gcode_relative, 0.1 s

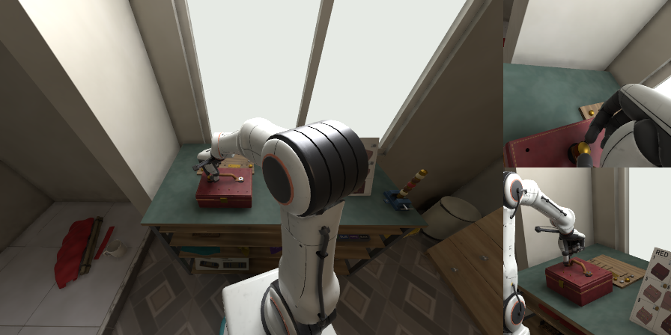R 630 150 120, 2 1 -100, 93 38 2, 8, tips 24 45 154, 26 85 156, 9 63 99, -14 59 88, -31 58 79. Base. Camera 21 132 708, 70 -22 -68, -30 -95 0

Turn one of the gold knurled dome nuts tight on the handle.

G91 G1 X0.0 Y0.0 Z0.0 A0.0 B0.0 C0.0 S11.8
M100 (thumb) -5.4 0.8 0.1
M100 (index) 4.8 -1.5 -0.7
